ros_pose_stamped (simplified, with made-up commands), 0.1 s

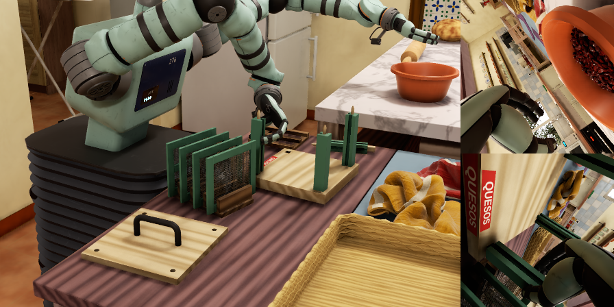R 459 -90 107, -17 -93 -34, 98 -13 -14, 16, tips 11 25 104, 14 53 104, 3 54 104. L 691 537 239, 87 39 -29, -42 91 -4, 34, tips 12 -16 104, 18 -62 105, 3 -63 105. Base. Camera 986 -1212 564, -44 82 -37, 88 47 0
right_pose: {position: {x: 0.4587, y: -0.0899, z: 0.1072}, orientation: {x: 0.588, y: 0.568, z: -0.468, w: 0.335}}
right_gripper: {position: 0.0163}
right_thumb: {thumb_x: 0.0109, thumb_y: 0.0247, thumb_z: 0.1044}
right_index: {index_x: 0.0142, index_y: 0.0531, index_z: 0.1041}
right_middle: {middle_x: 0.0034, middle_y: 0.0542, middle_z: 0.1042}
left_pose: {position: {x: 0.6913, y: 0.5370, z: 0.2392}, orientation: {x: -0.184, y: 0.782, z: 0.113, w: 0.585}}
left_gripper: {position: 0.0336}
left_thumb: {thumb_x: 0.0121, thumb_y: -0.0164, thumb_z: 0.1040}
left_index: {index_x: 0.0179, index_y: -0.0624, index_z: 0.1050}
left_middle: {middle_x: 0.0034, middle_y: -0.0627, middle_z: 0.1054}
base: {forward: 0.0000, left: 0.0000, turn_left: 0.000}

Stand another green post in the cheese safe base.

right_pose: {position: {x: 0.4583, y: -0.0906, z: 0.0998}, orientation: {x: 0.593, y: 0.565, z: -0.466, w: 0.334}}
right_gripper: {position: 0.0018}
right_thumb: {thumb_x: 0.0166, thumb_y: 0.0563, thumb_z: 0.0898}
right_index: {index_x: 0.0165, index_y: 0.0349, index_z: 0.0968}
right_middle: {middle_x: 0.0041, middle_y: 0.0433, middle_z: 0.0996}
left_pose: {position: {x: 0.6915, y: 0.5369, z: 0.2393}, orientation: {x: -0.184, y: 0.782, z: 0.113, w: 0.585}}
left_gripper: {position: 0.0338}
left_thumb: {thumb_x: 0.0119, thumb_y: -0.0159, thumb_z: 0.1040}
left_index: {index_x: 0.0177, index_y: -0.0627, index_z: 0.1052}
left_middle: {middle_x: 0.0030, middle_y: -0.0624, middle_z: 0.1055}
